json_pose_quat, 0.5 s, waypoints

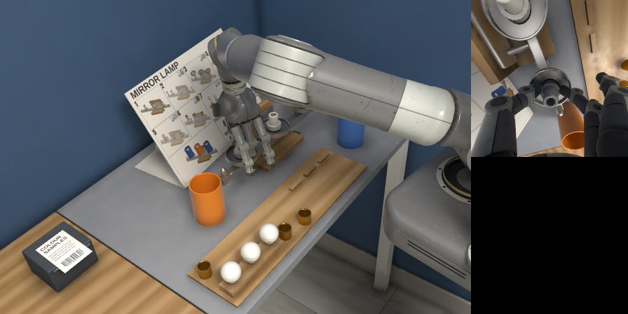R 624 109 108, -4 0 -100, -97 23 4, 32, tips 0 -27 175, 30 95 176, 0 28 177, -30 95 176. Base. Camera -240 796 948, 62 -48 -62, -66 -75 -9
{"arm": {"position": [0.624, 0.109, 0.108], "rotation": [0.014, 0.619, -0.785, -0.013], "gripper": 0.032, "thumb": [0.000, -0.027, 0.175], "index": [0.030, 0.095, 0.176], "middle": [0.000, 0.028, 0.177], "ring": [-0.030, 0.095, 0.176]}, "base": [0.000, 0.000, 0.000]}

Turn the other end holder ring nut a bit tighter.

{"arm": {"position": [0.625, 0.112, 0.108], "rotation": [0.013, 0.559, -0.829, -0.014], "gripper": 0.018, "thumb": [0.000, -0.006, 0.166], "middle": [0.000, -0.008, 0.162]}}
